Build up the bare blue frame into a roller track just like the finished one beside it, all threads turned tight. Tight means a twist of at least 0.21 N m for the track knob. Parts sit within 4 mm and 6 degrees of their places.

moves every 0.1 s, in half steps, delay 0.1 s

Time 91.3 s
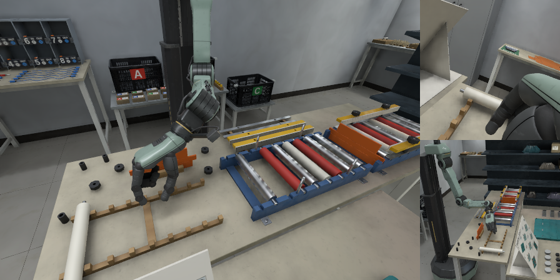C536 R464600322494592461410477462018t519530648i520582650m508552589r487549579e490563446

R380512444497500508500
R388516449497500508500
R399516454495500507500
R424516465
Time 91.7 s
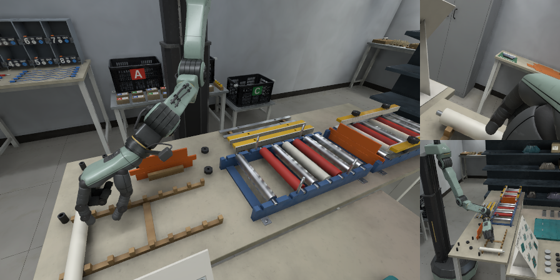C536 R438603310489590459412472462018t519530648i520582650m508552589r487549579e481557434

R454516478498500502500
R481510490498500502500
R496502496
hold
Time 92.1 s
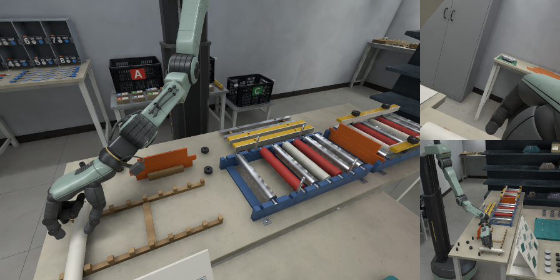C536 R426606305487590457413470462018t519530648i520582650m508552589r487549579e476552428

hold
R502510500500502500500
R502520500
R502524500
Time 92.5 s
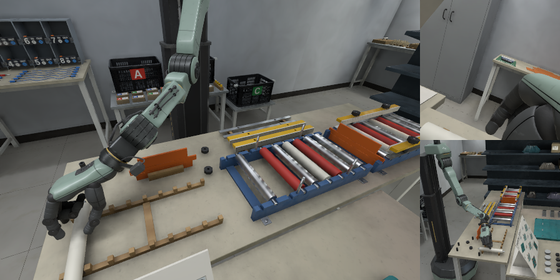C536 R426607305487589457412469463018t519530648i520582650m508552589r487549579e476551427

R502524500
R500520500
R500514500
R500508500
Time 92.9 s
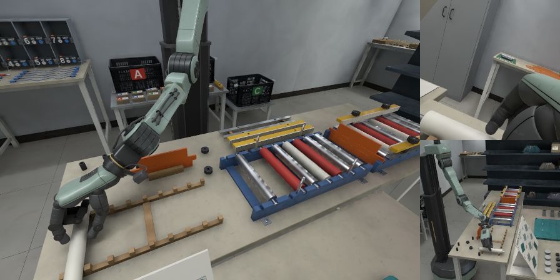C536 R426612305487589457412469463018t519530648i520582650m508552589r487549579e476550426

hold
hold
hold
hold
